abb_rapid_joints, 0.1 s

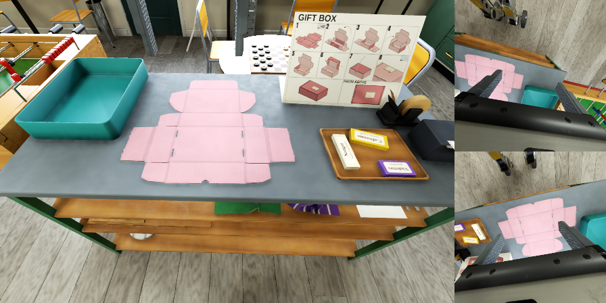R joints 119 4 -90 77 -62 98 -105, 401 44 1221, 0 0 -100, 0 100 0, 110. L joints 16 135 11 109 142 -99 21, 276 339 1295, 0 0 -100, 0 100 0, 110. Torso joints 480. Base. Head 0 52. Camera 116 0 1346, 62 0 -78, 0 -100 0
T_ROB_R: MoveAbsJ [119.3,4.5,-90.1,77.4,-61.8,98.1,-105.1], vmax, fine, tool0;
T_ROB_R: g_MoveTo 110.0;
T_ROB_L: MoveAbsJ [16.3,135.1,10.7,109.3,141.6,-99.0,21.2], vmax, fine, tool0;
T_ROB_L: g_MoveTo 110.0;
Set_torso [479.7];
Set_base [0.0,0.0,0.0];
Set_head [0.0,51.6];

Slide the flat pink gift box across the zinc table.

T_ROB_R: MoveAbsJ [119.3,4.2,-90.2,77.2,-61.8,98.1,-105.1], vmax, fine, tool0;
T_ROB_L: MoveAbsJ [16.8,134.8,10.4,109.5,141.5,-99.1,21.2], vmax, fine, tool0;
Set_base [0.0,0.0,-1.8];
